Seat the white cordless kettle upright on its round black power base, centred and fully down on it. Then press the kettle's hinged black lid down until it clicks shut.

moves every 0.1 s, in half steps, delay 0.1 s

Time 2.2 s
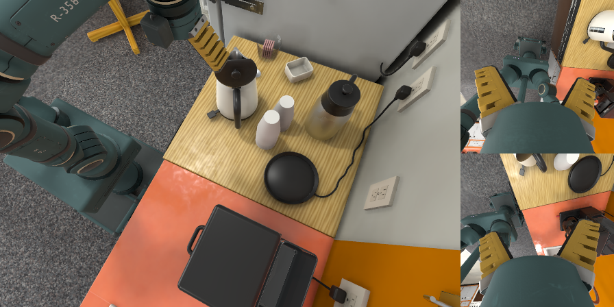C572 R474586325500600500587500451087e405568287 L394579393500600500588500452087e322568373

hold
R500506500500502500500
R499514502502506501500
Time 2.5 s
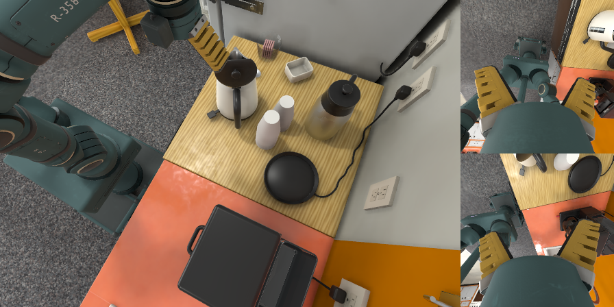C572 R474586325500600500587500451087e405568287 L394579393500600500588500452087e322568373

R500530504504512500500
R501550507507518499500
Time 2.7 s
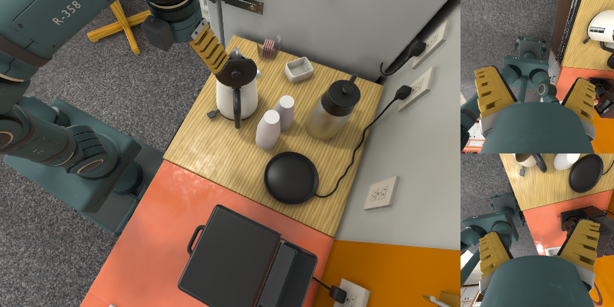C572 R474588325500600501586501449087e404568287 L394579393500600500588500452087e322568373

R500568509510524498500
R500580509511530497460
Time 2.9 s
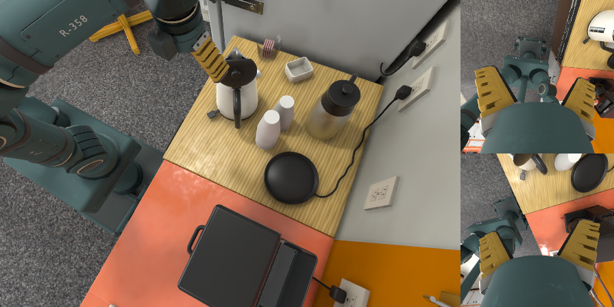C572 R474595326500600504582502442087e402568286 L394579393500600500588500452087e322568373

R499584511511532497460
R499588511511534497465
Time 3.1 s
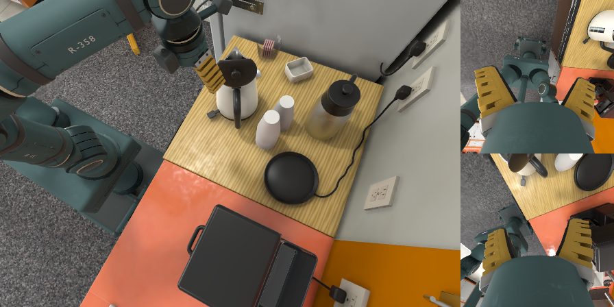C572 R474601327502600507576503436076e400568284 L394579393500600500588500452087e322568373

R501588512512534495500
R501586512513532493500
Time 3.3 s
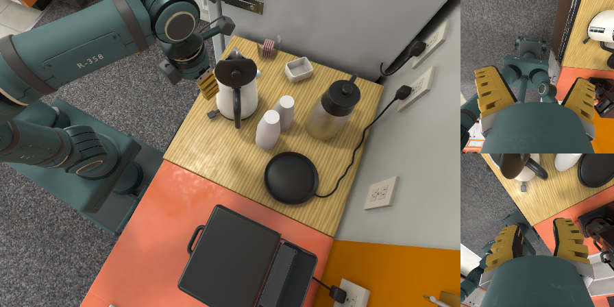C572 R474611328504599510568505426049e398568283 L394579393500600500588500452087e322568373

R501582512513532493500
R502582510510534494500
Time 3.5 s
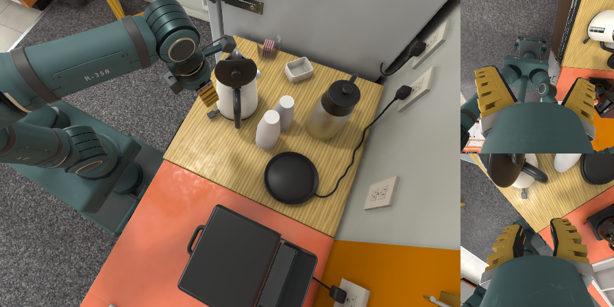C572 R474623330509598515556508417042e396568282 L394579393500600500588500452087e322568373

R503580508510534494500
R504574509511532492500
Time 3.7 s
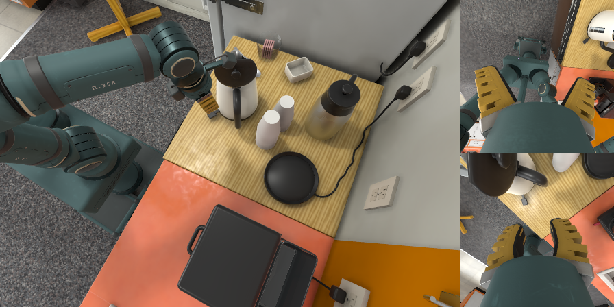C572 R474632331513598517545510411042e395567282 L394579393500600500588500452087e322568373

R504574509510534489500
R504568509507532490500
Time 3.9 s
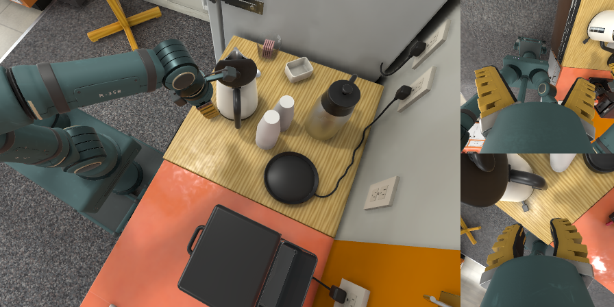C572 R475640332518596519534512407042e395567282 L394579393500600500588500452087e322568373

R507568508507534490500
R510564507507534490500
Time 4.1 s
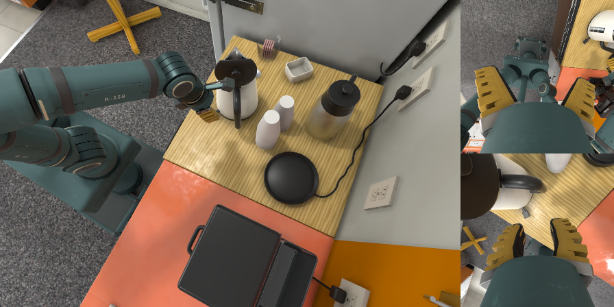C572 R475648333524595519522514403042e396567284 L394579393500600500588500452087e322568373

R510556507506530489500
R508548506506528489500
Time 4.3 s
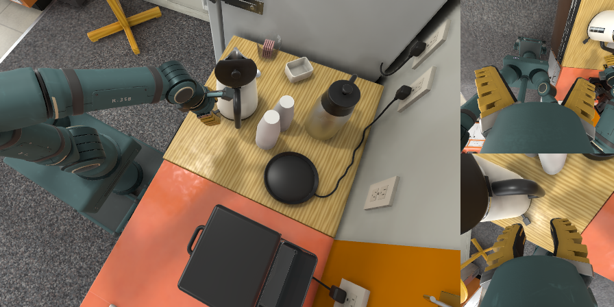C572 R476654333530594518510516402042e398567286 L394579393500600500588500452087e322568373

R507536504505524491500
R508528502503520495500
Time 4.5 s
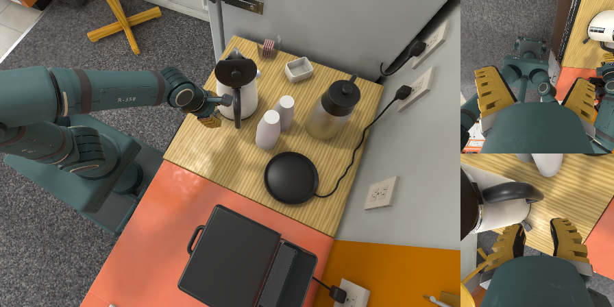C572 R477659334535592517501517402042e400567288 L394579393500600500588500452087e322568373

R505518503502514496500
R504512502502508496500
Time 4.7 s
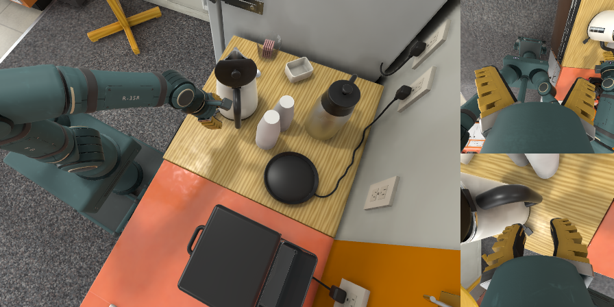C572 R478662334538591515495518402042e402567290 L394579393500600500588500452087e322568373

hold
hold
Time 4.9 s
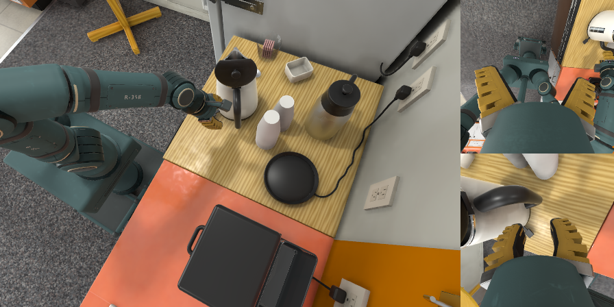C572 R478663334539591515493519402042e403567290 L394579393500600500588500452087e322568373

R502500501498500499500
R505506503497502496500
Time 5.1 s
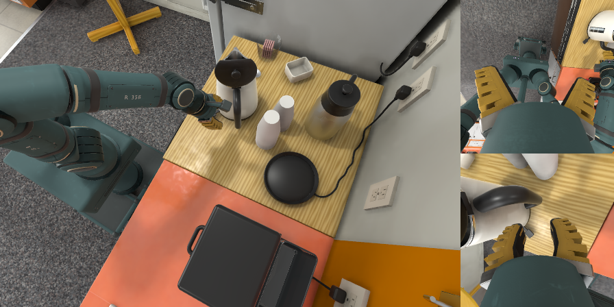C572 R478663334539591515493519402042e403567290 L394579393500600500588500452087e322568373

R509514505498502495500
R515522506499500488500
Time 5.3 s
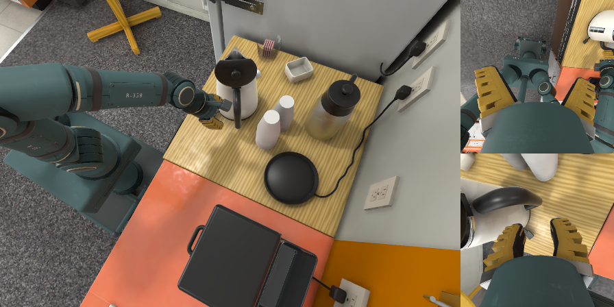C572 R479664335541590513492518402042e404567291 L394579393500600500588500452087e322568373

R522528509498500483500
R525530508496500482500
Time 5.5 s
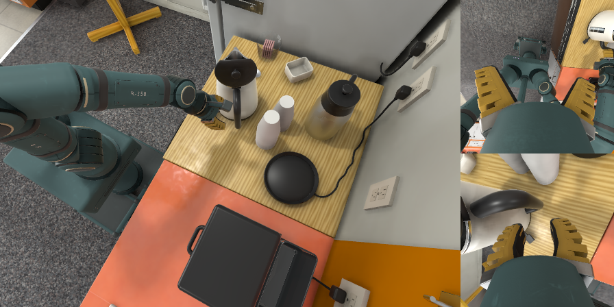C572 R481667335545588513493518402042e406568292 L394579393500600500588500452087e322568373

R524526506498500483500
R524520506498500483500
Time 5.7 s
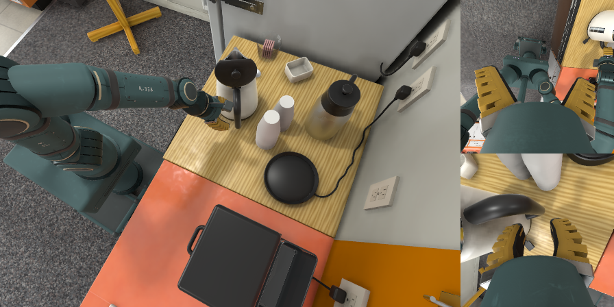C572 R483669336549586512494517402042e410569294 L394579393500600500588500452087e322568373

R525520504497500480500
R530520502496500478500
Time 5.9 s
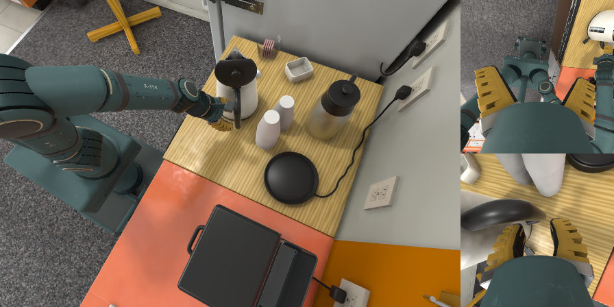C572 R485672337555583511495516401042e414570294 L394579393500600500588500452087e322568373

R529516501498500478500
R527512500498500481500
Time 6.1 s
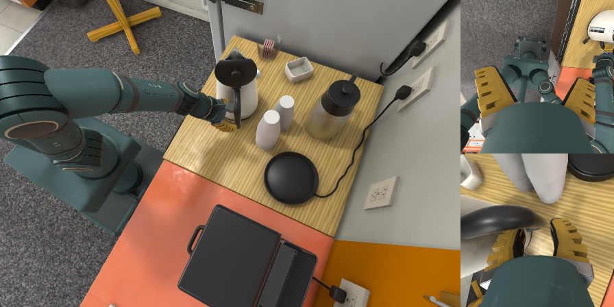C572 R489675337563577509496515401042e418572295 L394579393500600500588500452087e322568373

R523508499499500484500
R519506498498500487500e526514493
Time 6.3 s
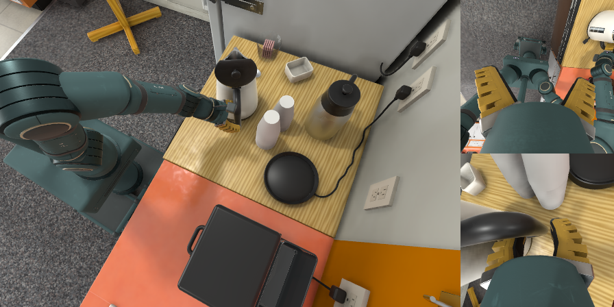C572 R491676337566574509497515401042e422573295 L394579393500600500588500452087e322568373

R512504499497500492500e517510493
R508502497500500496500
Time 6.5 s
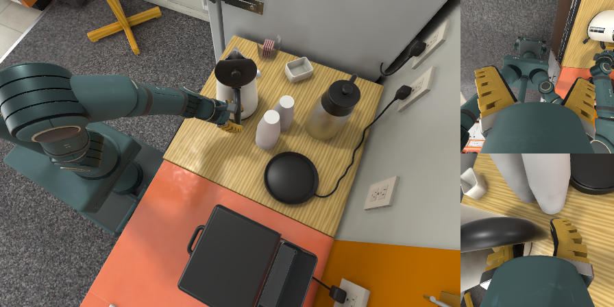C572 R494677337570571508498514401042e425575294 L394579393500600500588500452087e322568373

R504500502
hold
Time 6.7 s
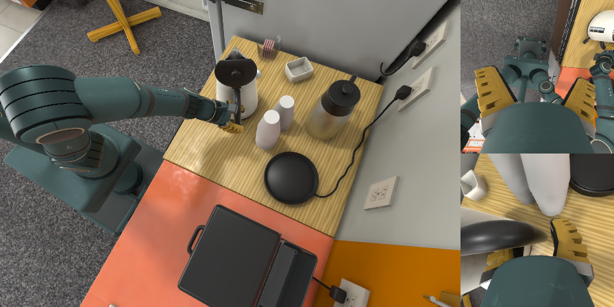C572 R494677337571570509498514401042e426575294 L394579393500600500588500452087e322568373

hold
R500500500500500500460
R500500500500500500460
R500500500500500500460
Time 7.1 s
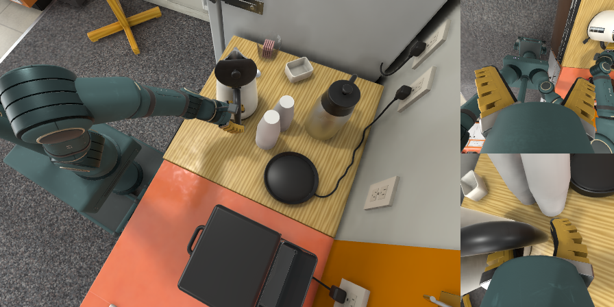C572 R495677337571570509498514401042e426576294 L394579393500600500588500452087e322568373

hold
hold
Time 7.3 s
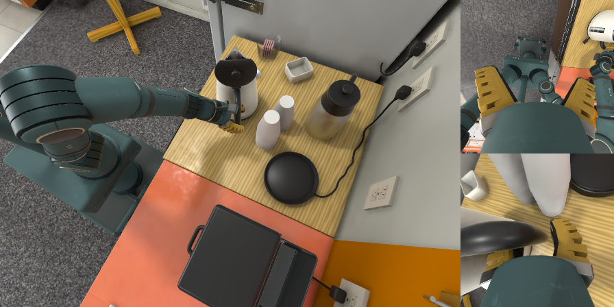C572 R495677337571570509498514401039e426576294 L394579393500600500588500452087e322568373

R500500500500500500470
hold
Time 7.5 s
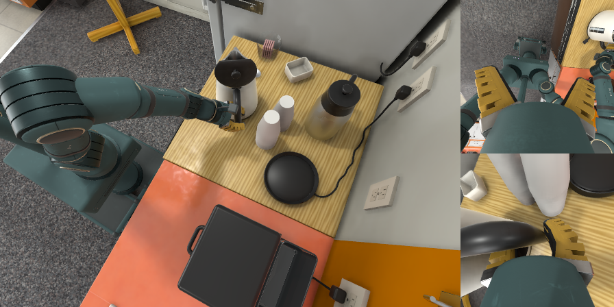C572 R495677337571570508498514401023e426576294 L394579393500600500588500452087e322568373

hold
R499490502
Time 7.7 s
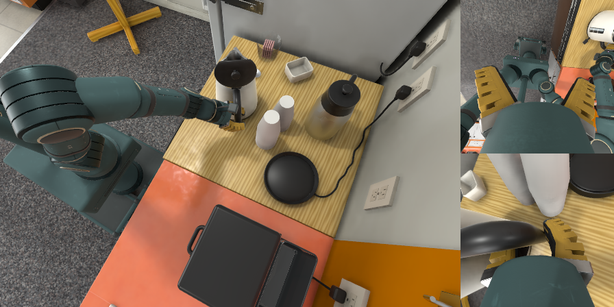C572 R495677337571570508498513401022e426576294 L394579393500600500588500452087e322568373

R499478502503500499500
R499458502
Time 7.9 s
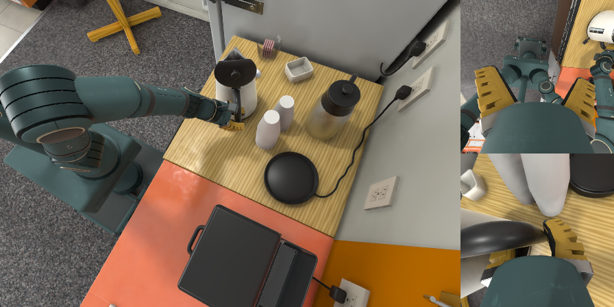C572 R495676337571570507498512401022e426575294 L395579393500600500588500452087e322569373

R499446502
R497450501510500498500
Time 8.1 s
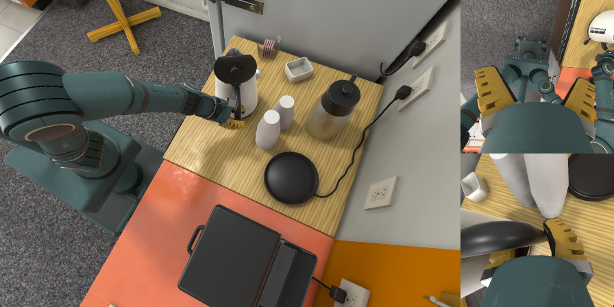C572 R495673337571570507498511401022e423574294 L395579393500600500588500452087e322569373

R499464502
R500482500
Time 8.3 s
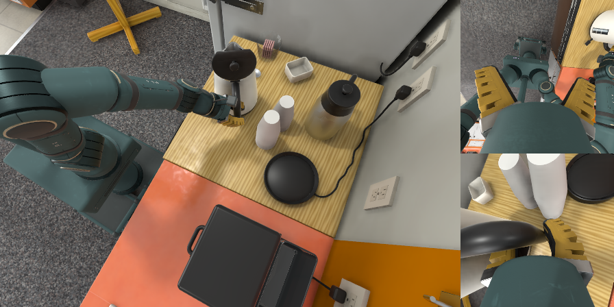C572 R494667337572569508499513401022e418571295 L394579393500600500588500452087e322568373

hold
R499494502504500500500
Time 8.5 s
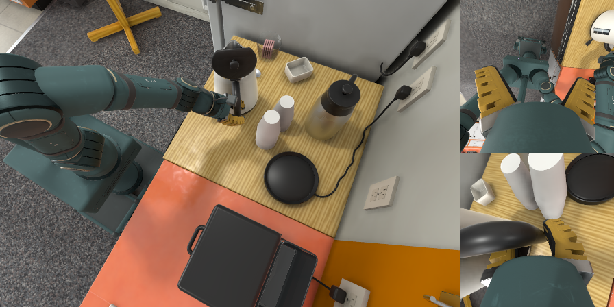C572 R495666337572569508499513401022e416571295 L394579393500600500588500452087e322568373

R499494502506500501500
hold
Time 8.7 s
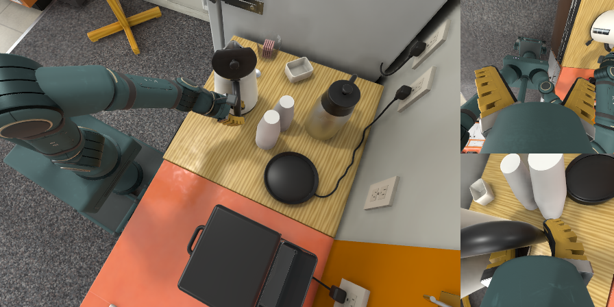C572 R495667337572569508499512401022e416571295 L394579393500600500588500452087e322568373

R498494499509500500500
hold
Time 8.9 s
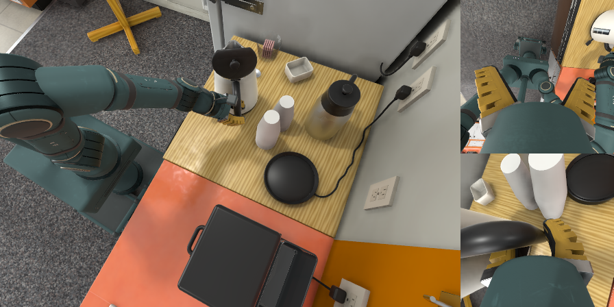C572 R495667337571570508499513401022e416571295 L394579393500600500588500452087e322568373

hold
hold
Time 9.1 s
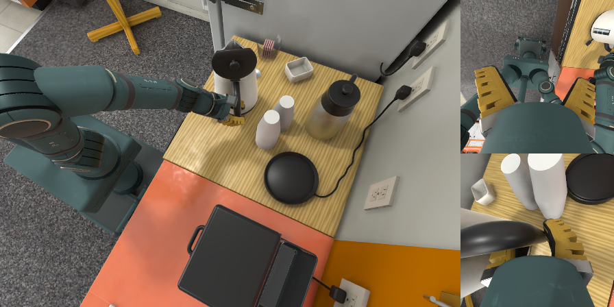C572 R495666337571569509499514401022e416571295 L394579393500600500588500452087e322568373

R499494502
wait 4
R493490496506504501500
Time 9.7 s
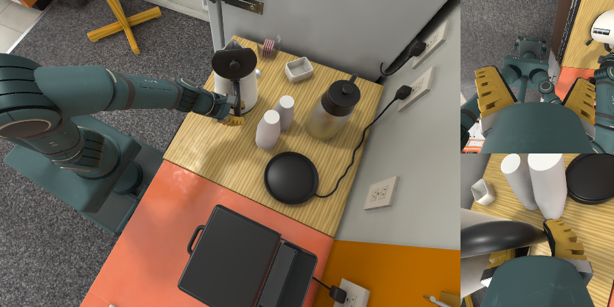C572 R495666337571569509499514401022e416571295 L394579393500600500588500452087e322568373

R486486488506506501500
R476480481507508499500e470492489
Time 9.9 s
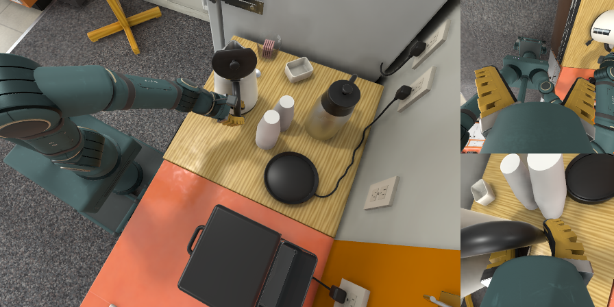C572 R494666336571570508497514401022e415570295 L395579393500600500588500452087e322568373

R467474472507512499500e458490485
R451464459506520501500e433486481
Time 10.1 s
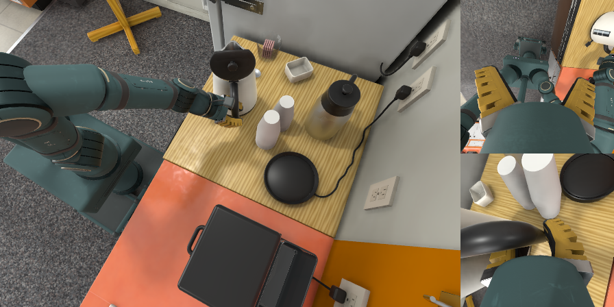C572 R492665335572569506495514401022e413569294 L394579393500600500588500452087e322568373

R442458447506524501500e416484484
R437454440506528501500e401486487
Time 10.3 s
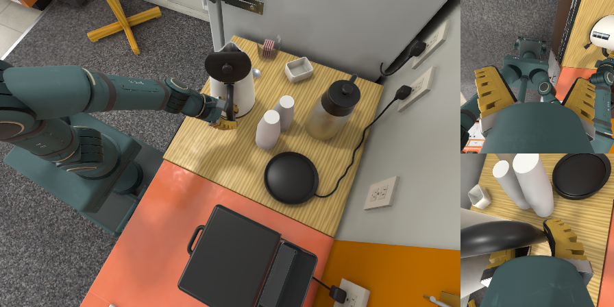C572 R488662330572570502488514402022e406568292 L395579393500600500588500452087e322568373

R436450433506532501500e391490489
R435450430504536500500e391498489
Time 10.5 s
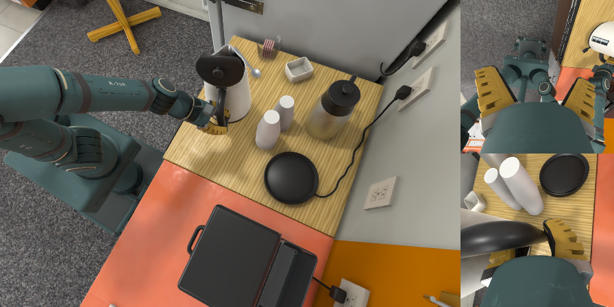C572 R481657324571570494478514403022e396565290 L394579393500600500588500452087e322568373

R439452430504536500500e399504490
R447454429504536500500e408508491
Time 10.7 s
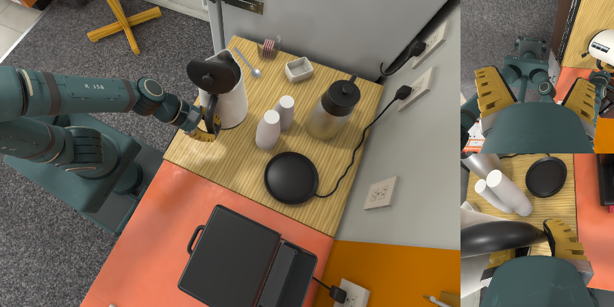C572 R474652316570570485466514407022e384565289 L394579393500600500588500452087e322568373

R455456431505538498500e422512493
R463460436505538498500e438512497
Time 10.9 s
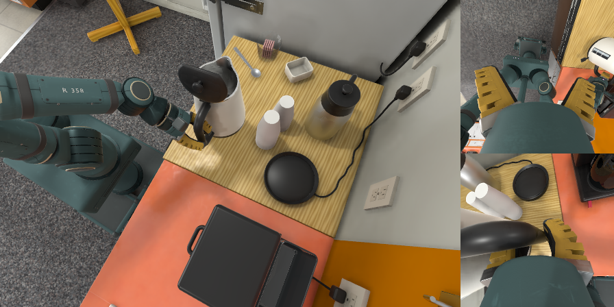C572 R469648309566571476454513412022e375565288 L394579393500600500588500452087e322568373

R473466443505536498500e457510500
R484468449504532497500e475508496
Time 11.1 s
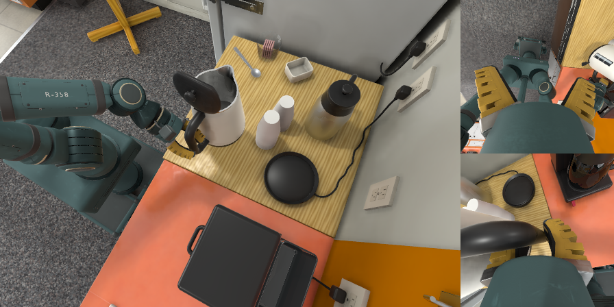C572 R465645303563571469445514418022e368566287 L394579393500600500588500452087e322568373

R491472452504530497500e488506496
R499478459504528497500e500502504
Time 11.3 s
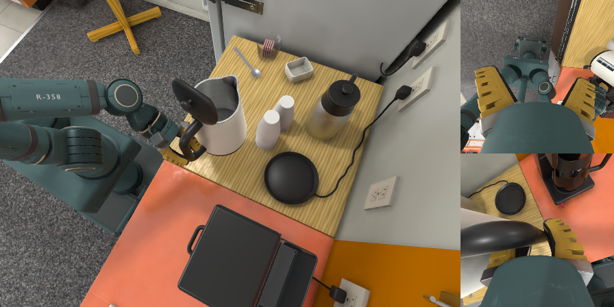C572 R463642297558571461434513426022e366567287 L394579393500600500588500452087e322568373

R505480464504526497500e510500512
R513482471504524497500e518498514
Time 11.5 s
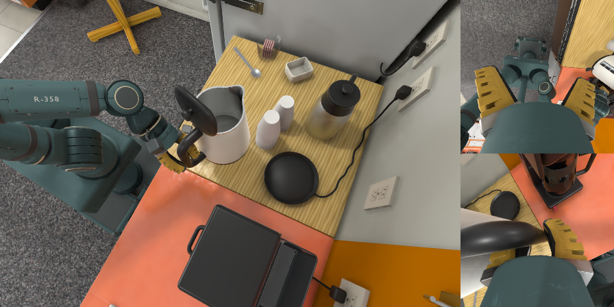C572 R462640292553572455426513433022e366566287 L394579393500600500588500452087e322568373

R519484472505524496500e528496512
R528486472503524495500e541496512
